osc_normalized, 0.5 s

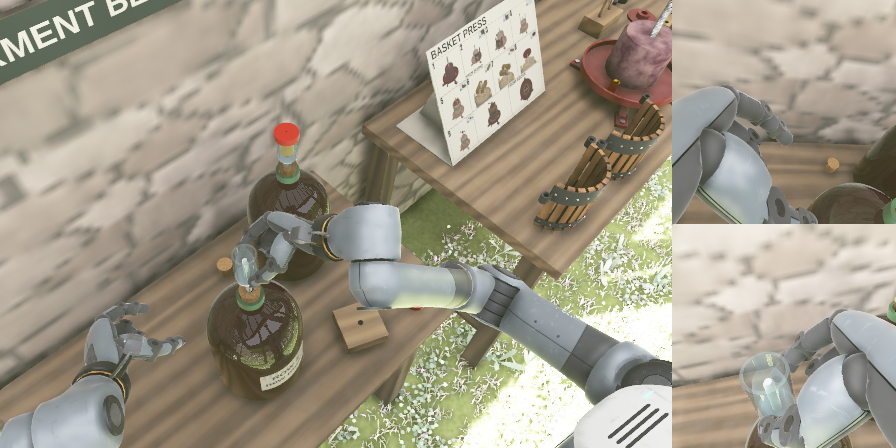R 564 137 371, 5 69 -73, 97 -22 -14, 18, tips 17 23 123, 26 70 125, 6 45 63, -14 43 56. L 565 297 338, 17 -70 -69, -93 -35 14, 41, tips 16 -7 124, 27 -85 125, 6 -44 75, -13 -40 67. Camera 159 298 1104, 45 -35 -82, -55 -83 5

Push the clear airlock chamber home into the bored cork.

[0.000, 0.000, -0.027, 0.000, 0.000, 0.000, 0.93, 0.000, 0.000, 0.000, 0.000, 0.000, 0.000, 0.000, 0.000, 0.000, 0.000, 0.000, 0.000, 0.000, 0.000, 0.000, 0.000, 0.000, 0.000, 0.16, 0.000, 0.000, 0.000, 0.000, 0.000, 0.000, 0.000, 0.000, 0.000, 0.000, 0.000, 0.000]
